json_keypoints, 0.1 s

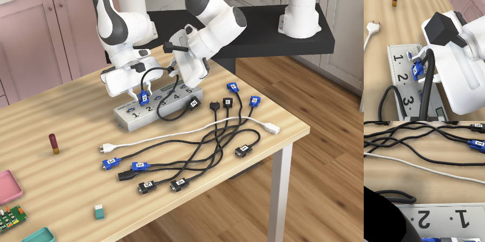R 689 -271 878, 63 43 -65, 56 -83 0, 30. L 679 -168 964, 2 -78 -63, -91 -28 32, 6. Camera 2045 -56 1852, -78 -5 -63, -2 100 -6
{"right": {"points": [613.5, -322.4, 956.7, 674.6, -250.3, 878.6, 702.6, -291.6, 878.4]}, "left": {"points": [677.2, -74.5, 1039.7, 667.1, -171.2, 968.1, 691.1, -163.9, 959.8]}}

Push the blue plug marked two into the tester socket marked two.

{"right": {"points": [614.1, -322.3, 960.6, 684.3, -262.2, 883.3, 695.7, -279.0, 883.3]}, "left": {"points": [695.6, -72.9, 1028.1, 696.6, -159.6, 944.6, 714.1, -151.8, 939.1]}}
